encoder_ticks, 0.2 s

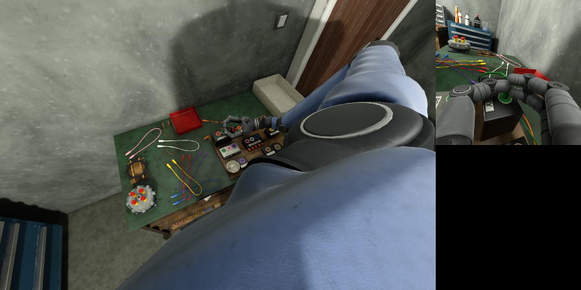R joints 50 76 -120 94 47 37 145, 556 -462 945, 59 79 -17, 81 -56 19, 0, tips 0 -8 160, 15 7 157, -15 12 162. Torso joints 942. Base. Head -39 58. Camera 103 -51 1743, 41 -33 -85, -63 -77 0
2612,2913,679,3114,2584,2466,3694,0,0,-8,160,15,7,157,-15,12,162,942,0,0,2048,1600,2708

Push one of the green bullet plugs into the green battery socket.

2613,2916,679,3116,2575,2464,3692,0,0,12,144,15,-2,152,-15,-10,149,941,0,0,2048,1601,2708
